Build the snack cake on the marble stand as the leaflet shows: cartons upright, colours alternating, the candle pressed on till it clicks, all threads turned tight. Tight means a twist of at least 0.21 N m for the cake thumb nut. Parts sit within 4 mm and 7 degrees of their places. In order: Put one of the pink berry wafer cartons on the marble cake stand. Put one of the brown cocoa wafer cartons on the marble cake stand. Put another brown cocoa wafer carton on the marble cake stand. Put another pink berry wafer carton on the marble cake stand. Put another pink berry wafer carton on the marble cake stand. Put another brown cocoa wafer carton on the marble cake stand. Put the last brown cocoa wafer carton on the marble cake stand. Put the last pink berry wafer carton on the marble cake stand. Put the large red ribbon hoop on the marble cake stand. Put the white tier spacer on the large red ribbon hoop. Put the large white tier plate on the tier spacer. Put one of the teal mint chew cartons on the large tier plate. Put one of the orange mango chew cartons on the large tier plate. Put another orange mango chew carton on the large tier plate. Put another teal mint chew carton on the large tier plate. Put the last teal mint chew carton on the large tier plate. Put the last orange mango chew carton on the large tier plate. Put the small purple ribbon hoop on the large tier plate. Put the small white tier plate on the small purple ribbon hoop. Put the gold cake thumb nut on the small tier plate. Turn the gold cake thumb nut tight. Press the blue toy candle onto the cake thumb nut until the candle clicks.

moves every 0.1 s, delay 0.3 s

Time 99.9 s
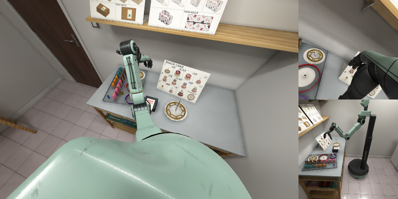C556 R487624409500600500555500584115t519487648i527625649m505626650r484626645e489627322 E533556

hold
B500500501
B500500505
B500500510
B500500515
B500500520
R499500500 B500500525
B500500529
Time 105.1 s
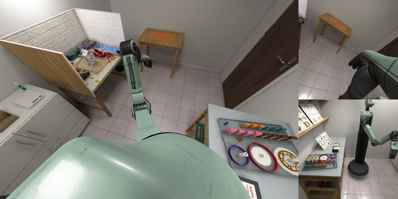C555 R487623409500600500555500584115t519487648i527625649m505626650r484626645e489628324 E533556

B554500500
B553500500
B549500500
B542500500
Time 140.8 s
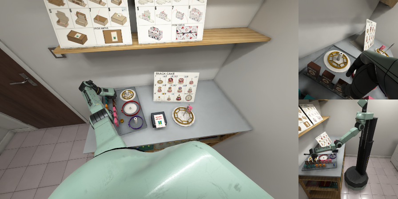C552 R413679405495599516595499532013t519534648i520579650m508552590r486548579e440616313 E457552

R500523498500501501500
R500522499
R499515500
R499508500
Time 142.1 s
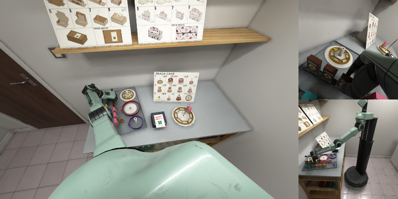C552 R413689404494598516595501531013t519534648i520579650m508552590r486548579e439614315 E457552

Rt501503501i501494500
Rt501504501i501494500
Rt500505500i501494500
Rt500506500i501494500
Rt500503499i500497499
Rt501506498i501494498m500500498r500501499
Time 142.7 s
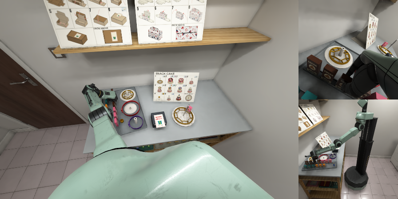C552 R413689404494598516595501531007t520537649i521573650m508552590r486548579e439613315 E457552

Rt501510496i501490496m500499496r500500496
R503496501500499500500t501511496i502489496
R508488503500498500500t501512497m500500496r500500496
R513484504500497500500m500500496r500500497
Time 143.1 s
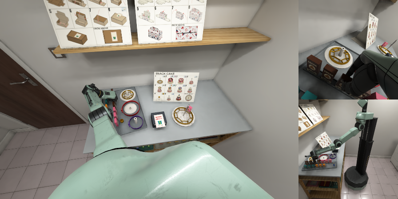C552 R413689404494598516595501531005t519538649i521571651m508552589r486548579e439613315 E457552

R521486505500494500500t501511498m500500496r500500497
R530491507500492500500i501489497m500500496r500501497
R536494507500490500500
R541494507501489499500m500500496r500501497
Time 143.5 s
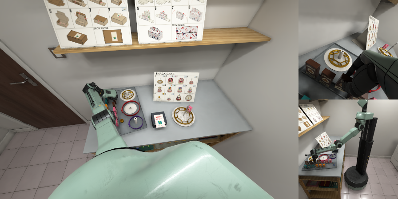C552 R416684406493598516594501534003t519539648i522571650m508552584r486548574e443619313 E457552

R545494506501488499500
R549494505500487500500t502511497m500501497r500501497
R551494503500487500500
R552494502500487500500
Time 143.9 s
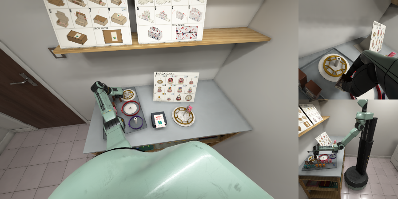C552 R431681408491598515588500548004t519539649i521571650m509552579r486550571e455633308 E457552

R552494500500486500500m500501499r500501499
R552494498500487500500
R552494497501487500500
R552495496501487500500
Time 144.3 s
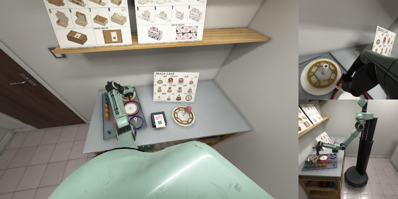C552 R453678410488598513576501565004t519539649i521571650m509553577r486550568e470643302 E457552

R552495495500488500500
R551494494500488500500
R551495492500488500500
R551494491500489500500
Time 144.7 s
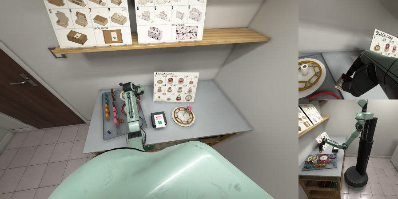C552 R476675409486598511561500579004t519539649i521571650m509554576r486551567e483650296 E457552

R551494491500489499500
R551495490500489499500
R551495489500490500500
R551495488500491500500
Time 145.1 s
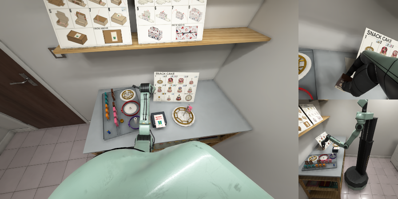C552 R499673405484598508546500589004t519539649i521571650m509554576r486551567e495652293 E457552

R551494488500491500500
R550494487500491500500
R550494487500491500500
R550494487499492500500
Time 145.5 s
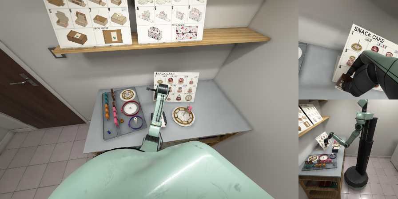C552 R521671401484598506531500595004t519539649i521571650m509554576r486551567e506652292 E457552

R550495486499493500500
R550494487500493500500
R549494487500494500500
R549494488500496500500
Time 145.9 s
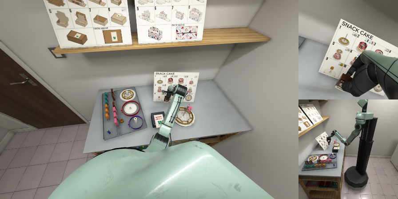C552 R544668395483598503517500599004t519539649i521571650m509554576r486551567e518649293 E457552

R548494489500497500500
R542494491500497499500
R536495493
R522497496
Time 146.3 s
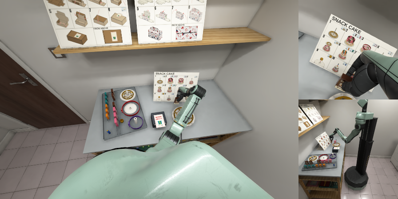C552 R566666389482598501508500600004t519539649i521571650m509554576r486551567e530643294 E457552

hold
R500500500
hold
hold
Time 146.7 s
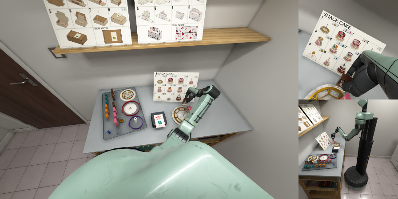C552 R581664386482598501505500600004t519539649i521571650m509554576r486551567e539637296 E457552

hold
hold
hold
hold
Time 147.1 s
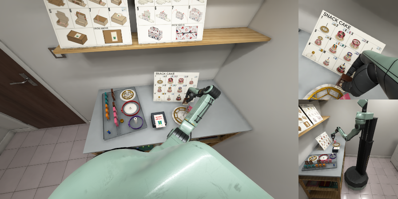C552 R581664386483599501505500600004t519539649i521571650m509554576r486551567e540637295 E457552

R499516499500499501500
R499533498
R500537498500499501500
R500532499
R499525500
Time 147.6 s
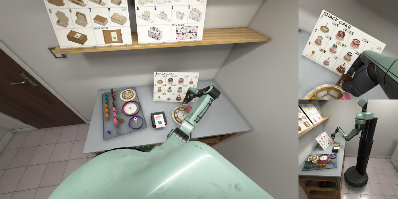C552 R581667386482598501505500600004t519539649i521571650m509554576r486551567e539638295 E457552

R499519500
R500514500
R500510499
R500505500
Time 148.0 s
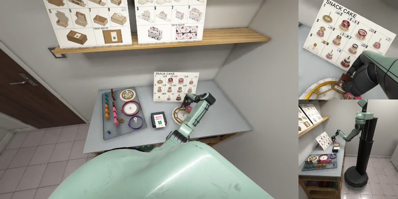C552 R581681385481598500503500600004t519539649i521571650m509554576r486551567e538640293 E457552

hold
hold
hold
Rt501505499i501494499
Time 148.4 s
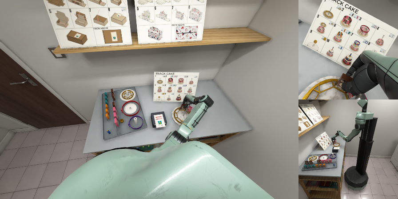C552 R581686386481598501504500600004t519539649i521571650m509554576r486551567e537641292 E457552

Rt500499500i500499500
Ri500501500
hold
Rt500500499i500501500
Rt500499500i500501500
Rt500495500i499505499m500500501r500500501
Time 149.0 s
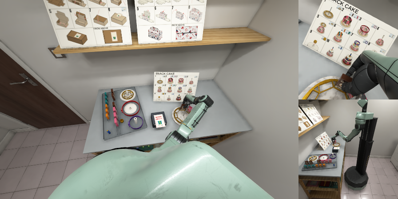C552 R581686386482598501504500600007t519537649i521572651m509554576r486551567e537641292 E457552

Rt500494500i499507499m500500502r500498506
Rt500497500i499505500m500499508r500497508
Rt501500500i500502500m500499505r500497508
Rm499499508r500499506
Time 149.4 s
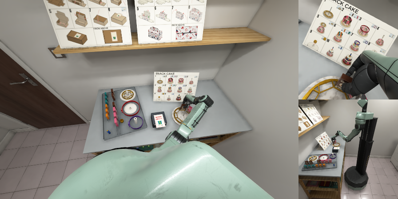C552 R581686386482598501504500600009t519535649i521574651m509554576r486551567e537641292 E457552

Rm499500506r500500504
Rt500501500m500500506
hold
Rm500500502r500500501
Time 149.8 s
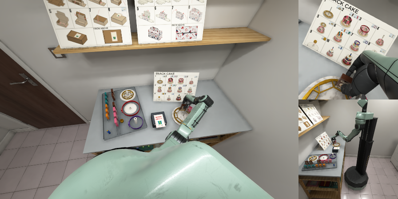C552 R581686386482598501504500600014t519533649i521579650m508552583r486548577e537641292 E457552

R500492500
R499477500
R489470505500497498500
R471474514500491496500
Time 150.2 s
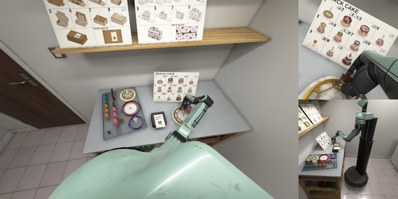C552 R581686386482598501504500600013t520534649i521579650m508552589r486548579e537641292 E457552

R458482520499486494500
R452489522499484493500
R450493521500484493500
R449495519500484493500
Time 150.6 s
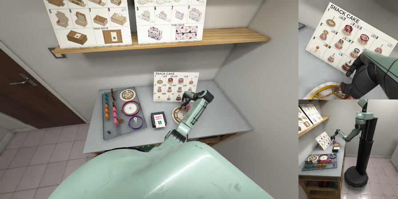C552 R575675389485599500497500600013t520534649i521579650m508552590r486548580e535640295 E457552

R449496517501483493500
R448497517502483493500
R448498516502484493500
R448499515502484493500
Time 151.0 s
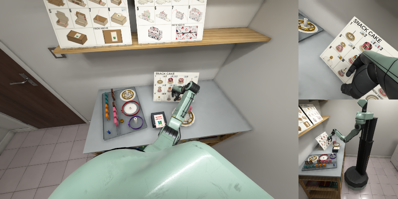C552 R554671397497600497473502596013t520534649i521579650m508552590r486548580e527640301 E457552

R448499514503484494500
R448500513504483494500
R448500512504483494500
R448500511504484494500
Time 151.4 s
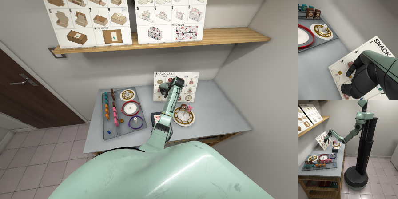C552 R531670405509600501450504586013t520534649i521579650m508552590r486548580e516641305 E457552

R448501510505484495500
R449501509505484495500
R450501507505485495500
R449501507506485496500
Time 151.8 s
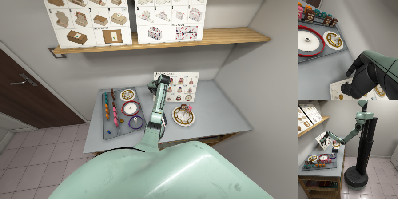C552 R508670411518598510430506571013t520534649i521579650m508552590r486548580e506641308 E457552

R449503506506484496500
R450503506506484496500
R450502505507484497500
R450503504507485498500
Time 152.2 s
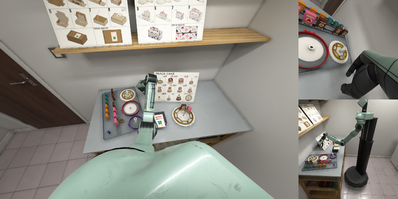C552 R486671415522595522416507553013t520534649i521579650m508552590r486548580e497641309 E457552

R450504503507485498500
R451503502507485498500
R451504501507485498500
R451504501507485499500
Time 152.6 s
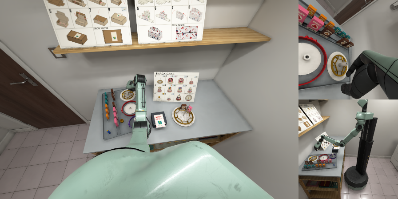C552 R463672418520591536406508532013t520534649i521579650m508552590r486548580e488641310 E457552

R451505500507484500500
R452505500508484500500
R452506499508485500500
R453507497507486501500
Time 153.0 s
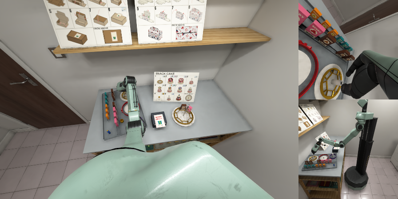C552 R441674419513586550401509510013t520534649i521579650m508552590r486548580e480640310 E457552

R458508497506487502500
R465510497505489501500
R476509497504492501500
R490504498
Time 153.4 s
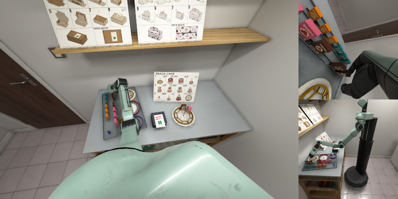C552 R419677419501580560401510488013t520534649i521579650m508552590r486548580e473637311 E457552

hold
hold
hold
hold
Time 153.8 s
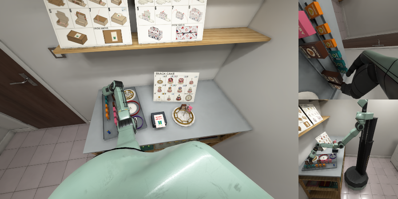C552 R408680418493576565403510477013t520534649i521579650m508552590r486548580e469636311 E457552

R499512501
R499523501
R500522500
R500515500
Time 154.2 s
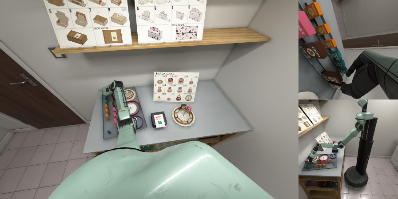C552 R408680418492576565403509477013t520534649i521579650m508552590r486548580e469636311 E457552

R500508500
hold
hold
Rt500502500i500498500
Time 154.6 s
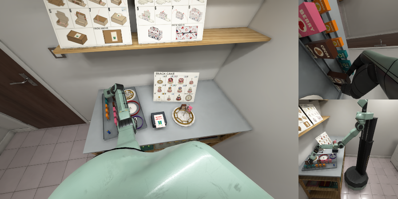C552 R407688418492576564403509477013t520534649i521579650m508552590r486548580e469636311 E457552

Rt500505500i500495500
Rt500505500
Rt500505500i501495500
Rt500505500i501495500
Rt500501500i500499500
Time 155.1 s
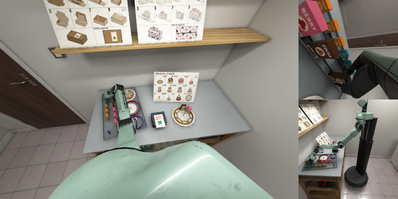C552 R407689418492576564403509477010t520536649i521577650m508552590r486548580e469636311 E457552

Rt500504498i500496498m500500499r500500499
Rt501508497i501492497m500500496r500500497
R501498500t501510497i502490497r500500496
R503486501m500500496r500500496
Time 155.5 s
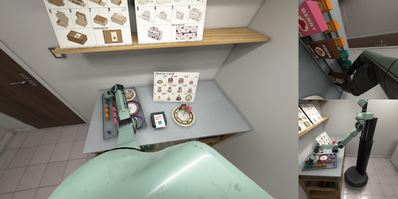C552 R407689418492576564403509477005t520539649i521574651m508552590r486548580e469636311 E457552

R507473502m500500496r500500497
R520468504500501500500m500500496r500500497
R534470506m500500496r500501497
R543475507500502500500
